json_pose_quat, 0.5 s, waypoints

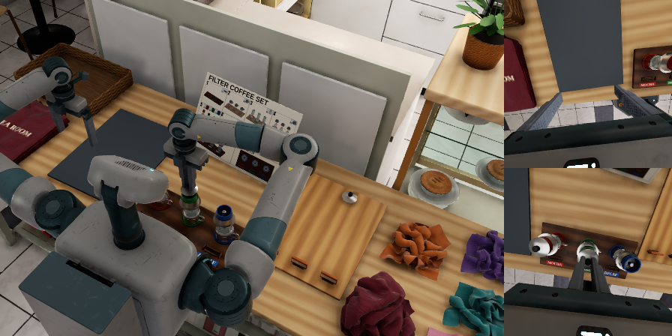R 444 115 198, 0 0 -100, 0 -100 0, 15. L 423 543 235, 0 0 -100, 0 -100 0, 128. Base. Camera -388 -498 1381, 62 29 -73, 46 -89 3
{"right": {"position": [0.444, 0.115, 0.198], "rotation": [0.001, 1.000, 0.001, 0.000], "gripper": 0.015}, "left": {"position": [0.423, 0.543, 0.235], "rotation": [0.001, 1.000, 0.001, -0.001], "gripper": 0.128}, "base": [0.000, 0.000, 0.000]}

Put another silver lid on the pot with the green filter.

{"right": {"position": [0.443, 0.116, 0.189], "rotation": [0.000, 1.000, 0.002, 0.000], "gripper": 0.011}, "left": {"position": [0.422, 0.543, 0.235]}, "base": [0.000, 0.000, 0.001]}
